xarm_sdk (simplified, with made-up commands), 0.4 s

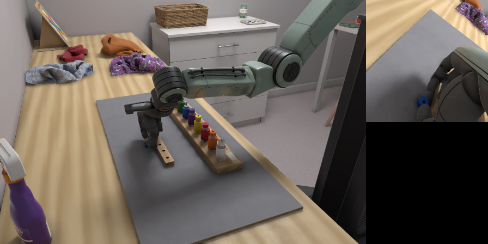R 736 -13 21, 5 0 -100, 6 -100 1, 15, tips 22 32 129, 23 81 130, 8 52 90, -13 49 80. Camera 867 746 512, -26 -83 -48, -95 30 0
arm.set_servo_cartesian([736.3, -12.8, 20.8, 179.7, -3.0, 3.5])
arm.set_gripper_position(110)
arm.move_thumb(22.1, 32.4, 128.9)
arm.move_index(23.3, 80.6, 130.4)
arm.move_middle(8.2, 52.1, 89.7)
arm.move_ring(-13.2, 48.6, 79.9)

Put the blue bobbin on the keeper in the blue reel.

arm.set_servo_cartesian([736.2, -12.8, 7.2, 179.7, -3.0, 3.5])
arm.set_gripper_position(70)
arm.move_thumb(22.1, 37.4, 128.9)
arm.move_index(23.3, 75.6, 130.4)
arm.move_middle(8.2, 52.1, 89.0)
arm.move_ring(-13.2, 48.6, 79.2)
